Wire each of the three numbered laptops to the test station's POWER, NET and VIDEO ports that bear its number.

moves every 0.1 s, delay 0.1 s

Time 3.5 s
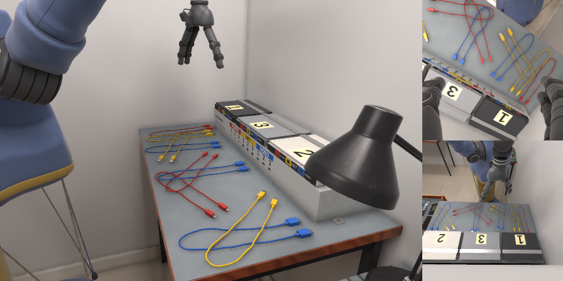C522 R491527510500600500428500570152t500408677i515590678m485590678e490428400

R498499500
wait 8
Rt500501500i500499500m500499500
R498502500t500509500i500491500m500491500
R498505500t500512500i500488500m500488500
R499504500t500511499i500489499m500489499
Rt500508499i500490499m500490499
R498499500t500507500i500489500m500489500
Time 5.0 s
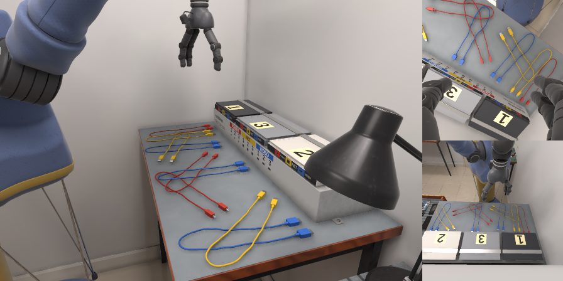C522 R491529510500600500428500570131t500422676i515575678m485575678e490428400

Rt500506500i500488500m500488500
Rt500506500i500488500m500488500
Rt500507500i500488500m500488500
R498498500t500508500i500488500m500488500
R497497500t500508500i500488500m500488500
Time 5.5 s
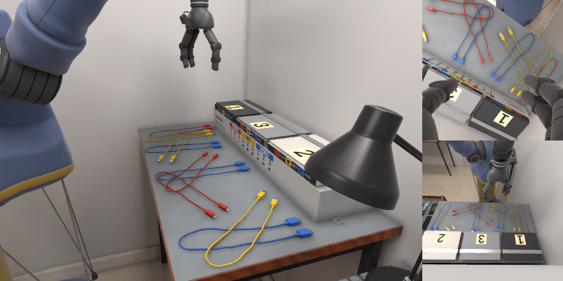C522 R491529510500600500428500570105t500431677i515559678m485559678e490428400

Rt500509500i500488498m500488498
Rt500509500i500488492m500488492
Rt500510500i500488487m500488487
R498499500t500510500i500488485m500488485
Rt500510498i500489490m500489490
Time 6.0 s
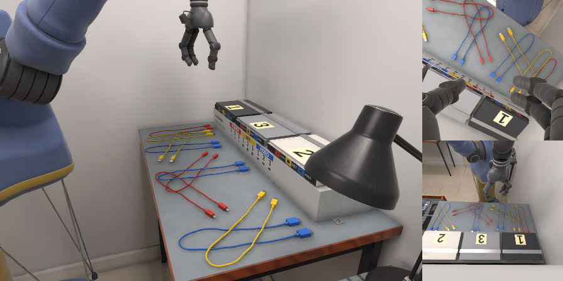C522 R491528510500600500428500570067t500447677i515537665m485537665e490428400

Rt500512490i500490495m500490495
Rt500512485i500491498m500491498
R498497500t500512485
R498493500t500510491i500495500m500495500e502497499
R498487500t500508496i500497500m500497500e503491499
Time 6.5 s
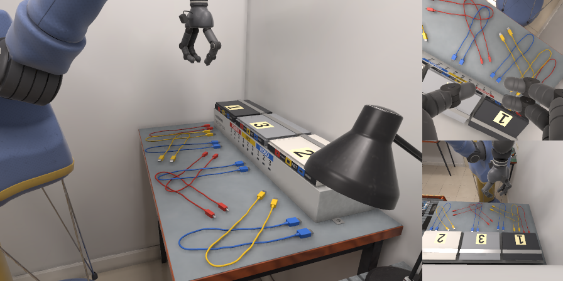C522 R491527510500600500428500570036t500466660i515524660m485524660e490427400

R498482500t500506499e503485499
R498479500t500505500e502482499
R498475500t500506500e501480499
R498472500t500505499i500498499m500498499e499478499
R498474500t500508497i500494498m500494498e500479499
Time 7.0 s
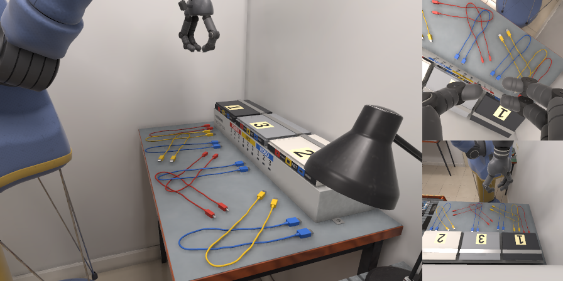C522 R491517510500600500428500570026t500475659i515523660m485523660e490419400

R499477500t500501500i500498500m500498500e502481499
R499477500i500502501m500502501e502481499
R499478500e502481499
R498478500e502481500
R498477500e502481500
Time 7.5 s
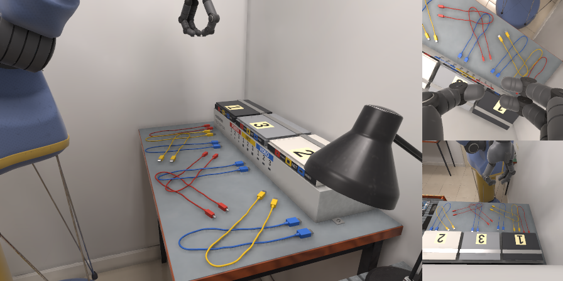C522 R491504509500600500428500570023t500477658i515522660m485522660e489405399

R498477501e502481499
R498478500e501481499
R498479500e502482499
R498479500e503482499
R498479500e503481499
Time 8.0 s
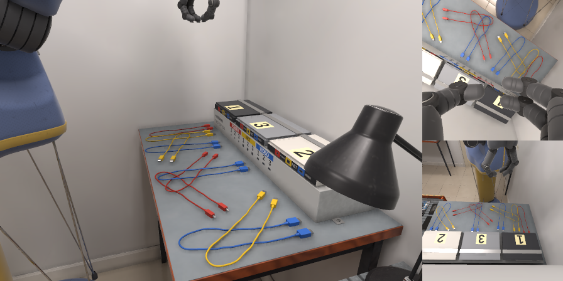C522 R491493510500600500428500570024t500476658i515523660m485523660e490394400

R498476500e501480499
R497477500e502482499
R497478500e502482499
R498478500e502481499
R499478500e502481499
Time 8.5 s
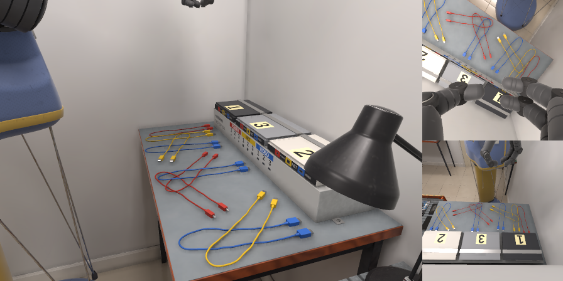C522 R491482510500600500428500570024t500476658i515523660m485523660e489384400

R498477500e502481499
R498478500e502481499
R498478500e502481499
R498480500e503482499
R498484500e505484500
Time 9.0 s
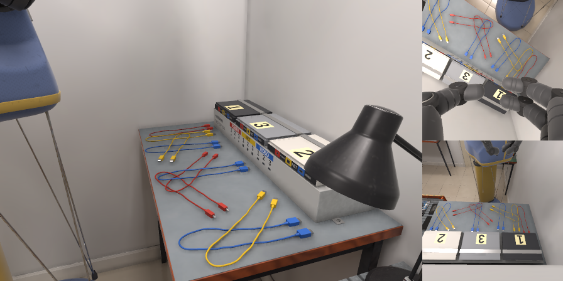C522 R491471510500600500428500570024t500476658i515523660m485523660e489373399

R498490500e505490500
R498495500
hold
hold
R497497500
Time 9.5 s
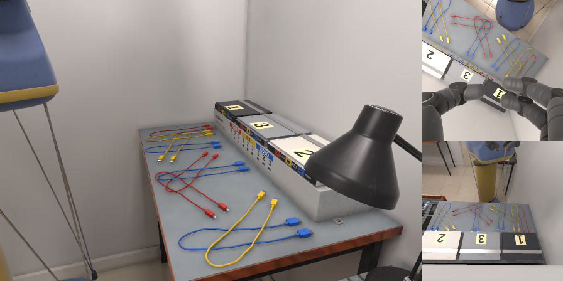C522 R491468510500600500428500570024t500476658i515523660m485523660e490368400

hold
hold
R498498500
R499498499
R501498497
R503498494501501499500
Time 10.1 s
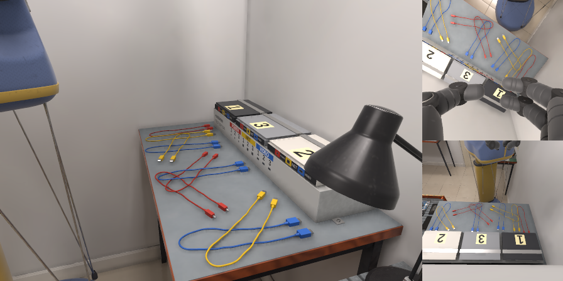C522 R491468509500600500428500570024t500476658i515523660m485523660e490368400

R504498492502502499500
R505497490
R507497488502502500500
R508497487502502500500e500507480
R509498485502502499500e499507478
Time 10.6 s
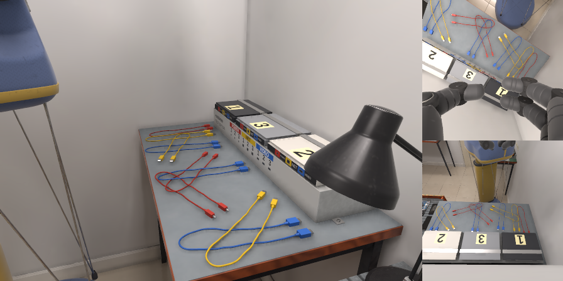C522 R495467504501600503431498572024t500476658i515523660m485523660e491371390

R509499484503503499500e499509476
R510499482503503499500
R511499480503503499500
R511500480503503500500e501515470
R511502479504503500500e500517469
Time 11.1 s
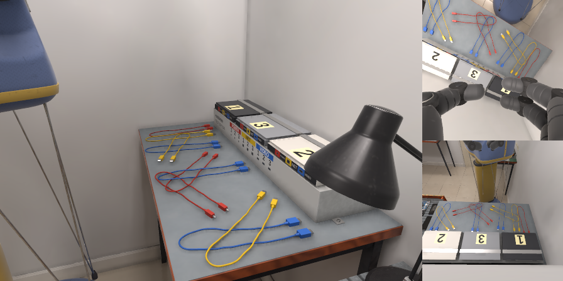C522 R501467496502600508434495575024t500476658i515523660m485523660e490375379

R510503479504503500500e500519467
R509505478504503500500e500522467
R509506477504503500500e500525466
R509507478504503500500e501528465
R508509479505502500500e500529467
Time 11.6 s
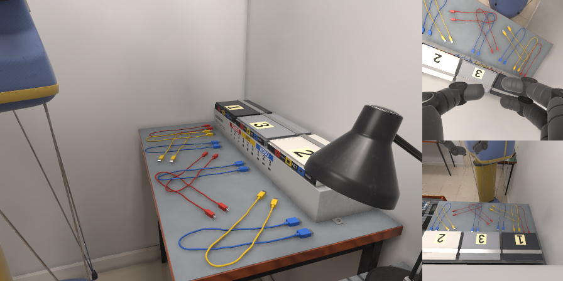C522 R508470484501599516438488578024t500476658i515523660m485523660e490385362

R506511481505502500500e500531468
R504513482505502501500e501534469
R504514483505502501500e502537470
R503515485505501501500e502539471
R501517488505501501500e503541474
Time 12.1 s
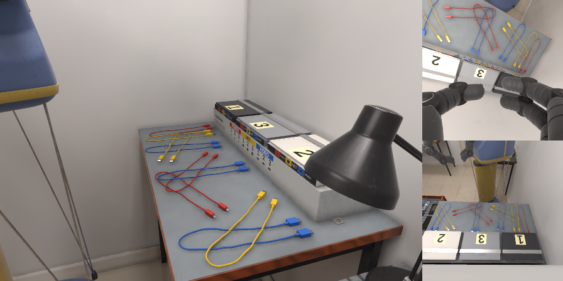C522 R513478473500596527442478578024t500476658i515523660m485523660e490405343

R499518491505501502500e503542475
R497518494506500502500e504545479
R496519496506499501500e504547481
R494519499505499501500e505547483
R493519502505499502500e507549488
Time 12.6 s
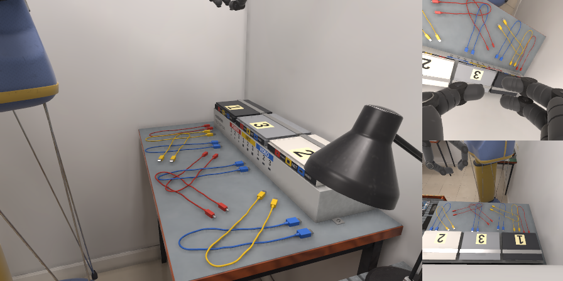C522 R513488470497593536442469576024t500476658i515523660m485523660e492422334

R492519505506498502500e506549491
R491519508506497501500
R489518511505497501500
R488517513505497502500e510550502
R487515515506497502500e509553503
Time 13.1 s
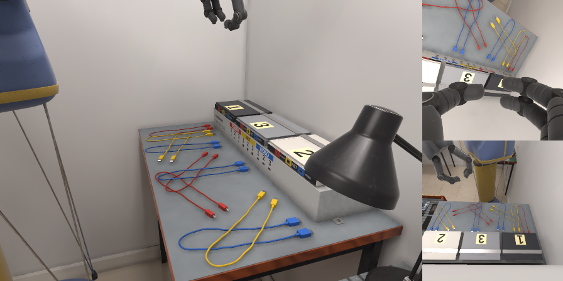C522 R509499473492589545441459569024t500476658i515523660m485523660e495444330

R486514518506496501500e510554506
R484513521506496501500e512553510
R484512523505496501500e511549513
R485509522505496501500e511542514
R484507524505495500500e511537516
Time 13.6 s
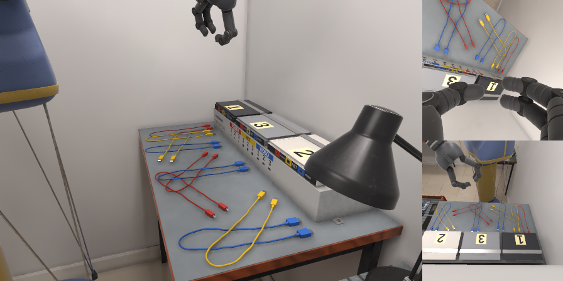C522 R503507480486584553438451561024t500476658i515523660m485523660e499466333

R484507522504495500500e507527512
R484506521504496500500e505522510
R484505520504496501500e504518509
R484503519504496500500e504515509
R485502517503496500500
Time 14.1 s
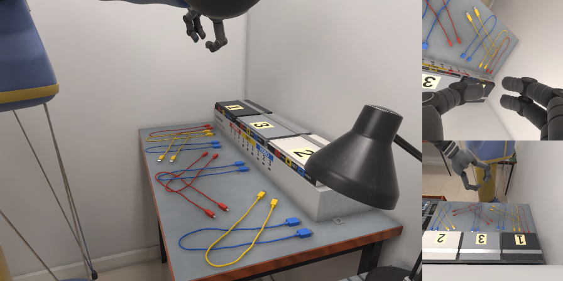C522 R494512493480579559433446550024t500476658i515523660m485523660e506486344

R485502516503496500500
R486502515503497500500
R488501513502497500500
R489500511502497500500e501505504
R490499510502498500500
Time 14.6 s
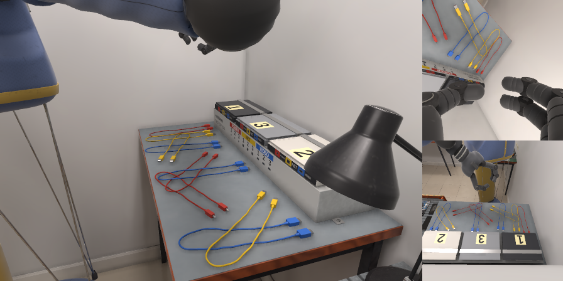C522 R488513500477576561430444544024t500476658i515523660m485523660e508493351

R491499508502498500500
R493499506
R495499504
hold
hold
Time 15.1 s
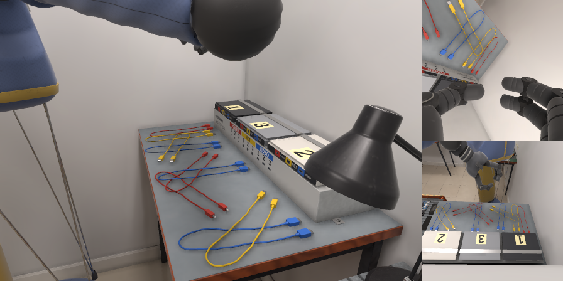C522 R485514503475575562429443541024t500476658i515523660m485523660e510496354

R498500500500499499500t500501500i500499500m500499500e497495493
R500513500498499498500t500502499e498490493
R503529501494498497500t500505498i500496498m500496498e501485493
R506545500492498496500t500500501i500499500m500499500e503491502
R508555500490497495500t500499501e505495506
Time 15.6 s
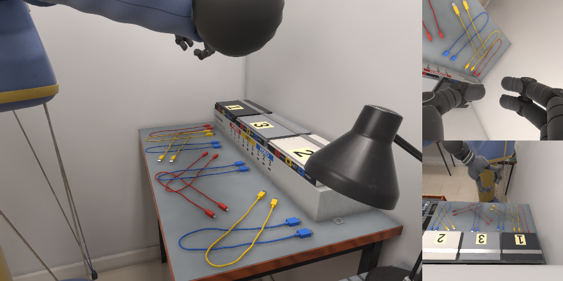C522 R486523504476579557426447542019t500479657i515520659m485520659e511493355

R507559499489497495500e507496511
R508559498489497494500e508496514
R507560498489497494500e509498517
R507559499489497494500e511497521
R507560499489498493500e510504524
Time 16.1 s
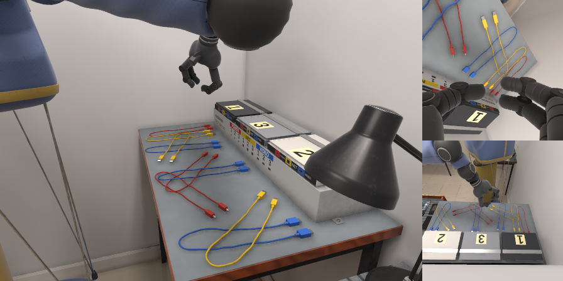C522 R491552503480589542420461545021t500478659i515521660m485521660e515493362

R507559498489498493500e510505527
R507559498489497493500e510506528
R508556499490497493500e509507528
R508552499491497494500e508507526
R509547498492498494500e505511524
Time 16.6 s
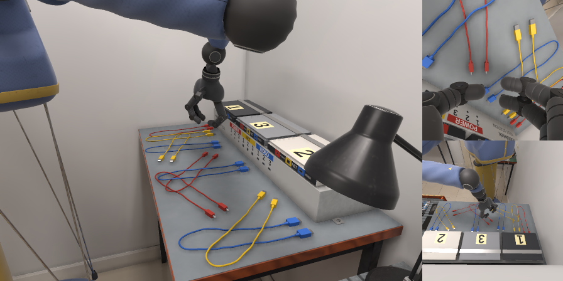C522 R497588502489597521414480547021t500478659i515521660m485521660e521496380

R510542497493498494500
R509536498494499495500
R506528498496499497500
R505518499497499497500
R502508500
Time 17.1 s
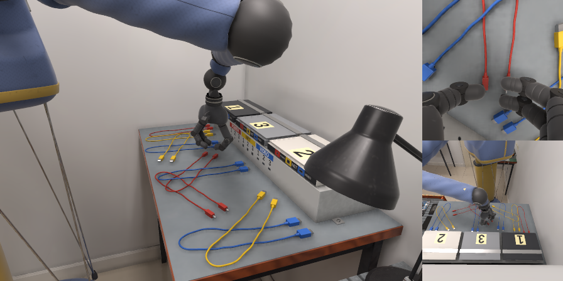C522 R502607500495599511411491546021t500478659i515521660m485521660e521503388

R499501500
hold
hold
R500506498501494499500t500498500i500502500m500502500
R501513497501488499500
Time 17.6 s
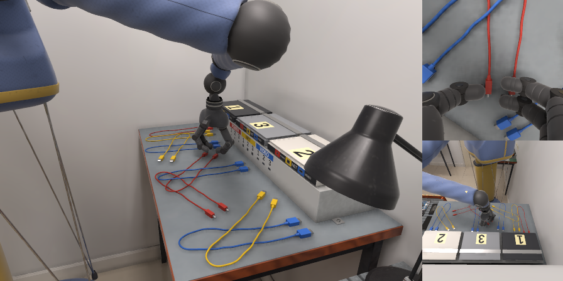C522 R503610500497600509411493544021t500478659i515521660m485521660e521504389

R500514497500490499500
R499510499
R498505500
hold
hold
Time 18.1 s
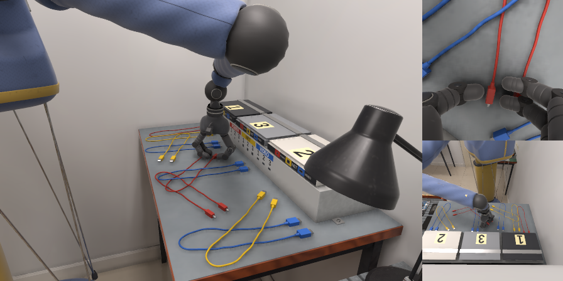C522 R504616499497599510406494534024t500476659i515523660m485522659e521506388

Rt500506500i500495500m500496501
hold
Ri500495500m500496501
Rt500503500i500495500m500496501
Rt500503500i500495500m500496500
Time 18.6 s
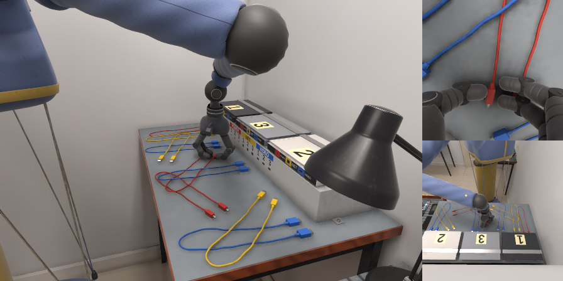C522 R504616499497599510406494534015t500481659i515518660m485518660e521506388

Rt500503500i500495500m500495500
Rt500504500i500495500m500495500
Rt500501500i500495500m500499500
R499499500t500499500i500495500m500501500
Rt500504497i500496498m500496498
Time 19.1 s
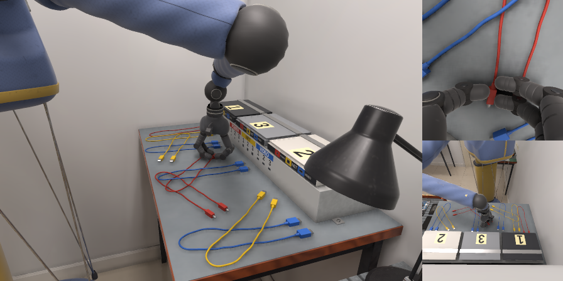C522 R503616499497599510406494534006t500484659i515512661m485514660e521506388

Rt500514491i500490493m500488494
Rt500523485i500483489m500481490
R499495500t500524483i500481488m500479488
R499487500t500524482
R500474504500503500500t500524482i500481488m500479488
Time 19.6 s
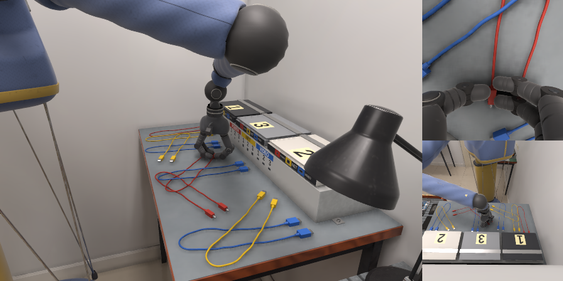C522 R504615499497599510406494534003t500485659i515509659m485513660e521505388

R503459509500509500500t500525482e506484503
R505454514500518499500e507484508
R507460518500528499500e507488513
R508474520500535499500i500480487m500478487
R509491520500539498500
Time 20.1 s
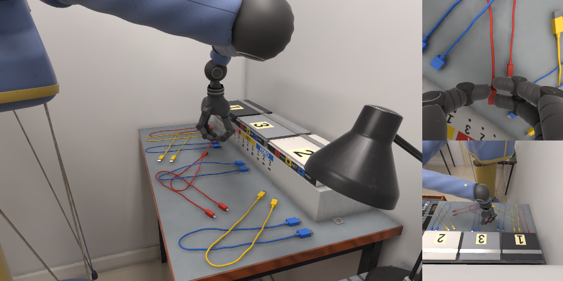C522 R507596506501599511422494562003t500486659i515509660m485513660e524499394

R510508520500535498500e504504523
R511523519500527499500e505498523
R511526517500518499500e505494522
R508520512500510499500e504493516
R504511506501505499500e502494508
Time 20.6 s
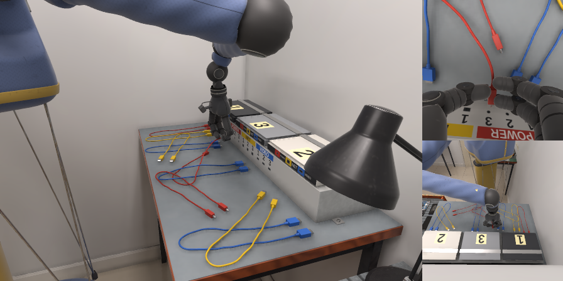C522 R512603515508599508460495592003t500486659i515509660m485513660e526499405

Re501496501
hold
R498498500
hold
R502499501499500500500
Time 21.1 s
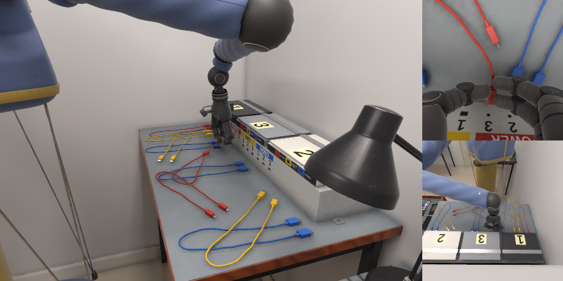C522 R514606516509599509464495593003t500486659i515509660m485513660e527497407

R507499502499501500500e501496505
R510499504498501501500e503491507
R510498504498501501500e503490509
R509499503e502493507
R507501502499501500500
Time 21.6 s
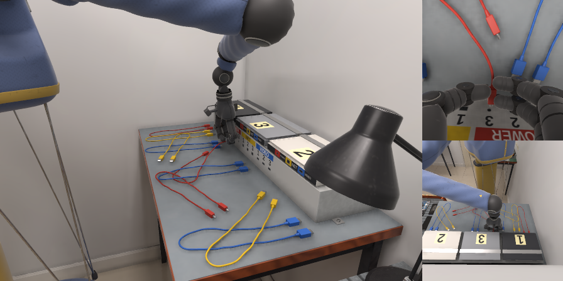C522 R518606518508600506465497594003t500486659i515509660m485513660e528494411

R504502501
R503503501
R502502501
R501500501
R501498501
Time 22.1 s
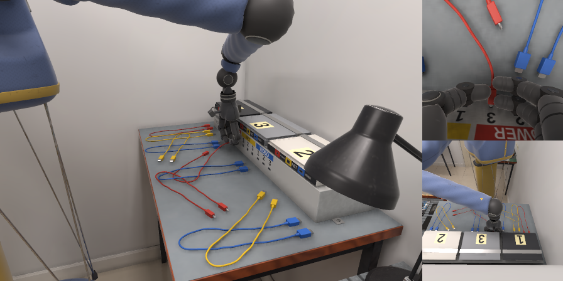C522 R521608518507600505466498594003t500486659i515509660m485513660e528494412

R502498501
R502498501
hold
hold
R502498501
R504498502
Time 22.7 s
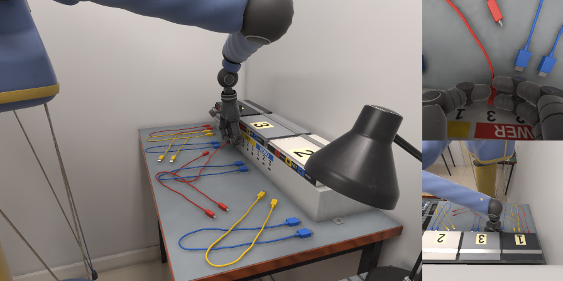C522 R522608519507600505466498594003t500486659i515509660m485513660e528493412

R505498502
R507498503
hold
hold
hold
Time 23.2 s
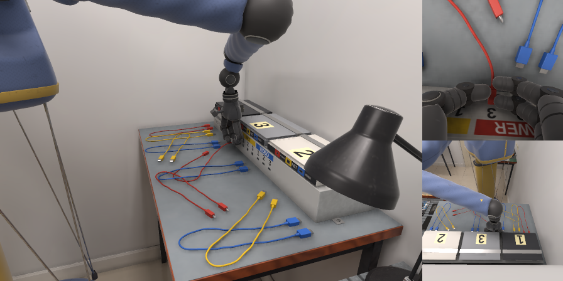C522 R523608519507600505466498594003t500486659i515509660m485513660e528494413

R501498501t500522484i500483489m500480489
R499498501t500510492i500495494m500492494
R498495500t500494500i500510499m500506499
R496489501t500489500i500515500m500511500
R492474505501500500500t500487501i500516502m500512501
R488463511t500492500i500509501m500508501e504483504
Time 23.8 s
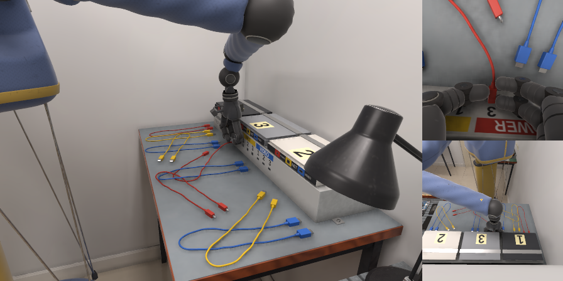C522 R523606520508600506466497594018t500479659i515519659m485520659e528492413

R480467526502499501500t500498499i500503500m500503500e506473523
R474478540502499502500e506470541
R471489548t500501500i500499500m500499500e503483548
R470496549501499501500e499498548
R469502547502499502500e496508544
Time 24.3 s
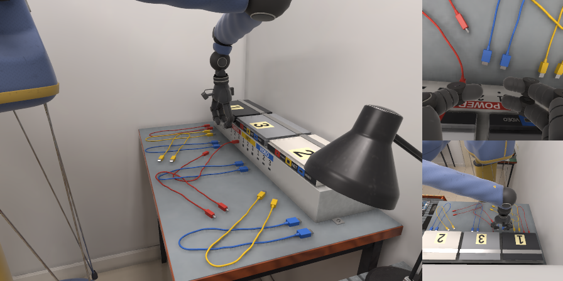C522 R512594535506599509466494594028t500474658i515525660m485525660e530481428

R471504544e495509541
R475510538502500501500
R479518532502500500500
R484526524502500500500
R489528516
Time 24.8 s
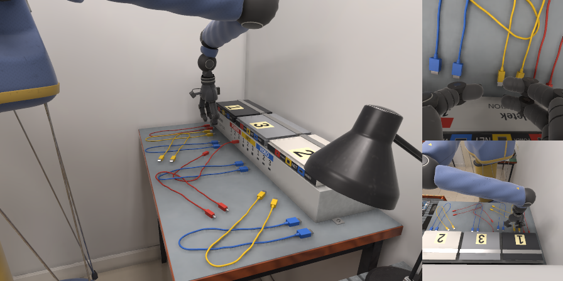C522 R498600558504599511465491593027t500475658i515524660m485524660e526489452

R492524510
R495516506501499500500
R497507503
R498501500501500500500
hold
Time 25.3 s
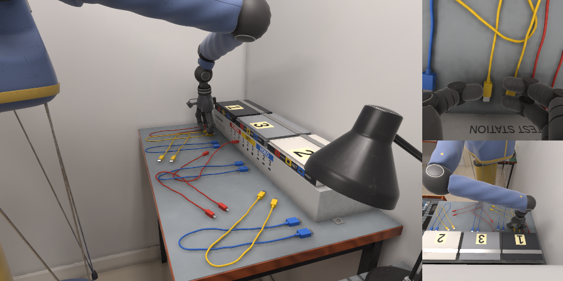C522 R495610563503599512464490593027t500475658i515524660m485524660e524494455

hold
R501504499500496500500e500500499
R503511498500493499500e500502498
R502512498500494499500
R499510499
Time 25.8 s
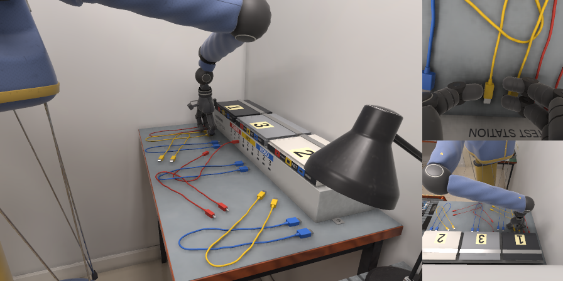C522 R496613562503599513459490590027t500475658i515524660m485524660e524495454

R499505500
hold
hold
hold
Rt500504500i500495500m500495500
hold
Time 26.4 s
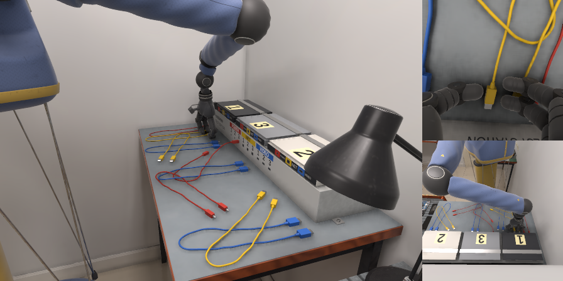C522 R496616562503599513458490590027t500475658i515524660m485524660e524496454

Rt500504500i500495500
R498498500t500503500i500495500m500495500
Rt500503500i500495500m500495500
Rt500503500i500495500
Rt500504500i500495500m500495500
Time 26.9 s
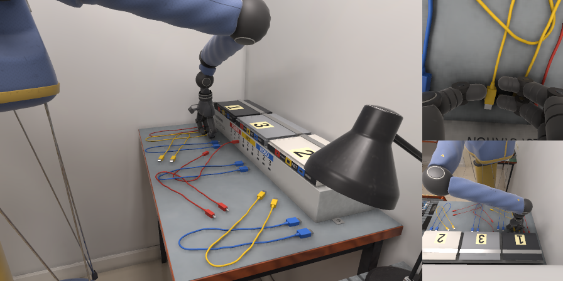C522 R496616562503599513458490590014t500480659i515517660m485517660e524496454

Rt500504500i500495500m500495500
Rt500499500i500495500m500501500
Ri500495500
Ri500495500m500501500
Rt500507497i500497498m500494498
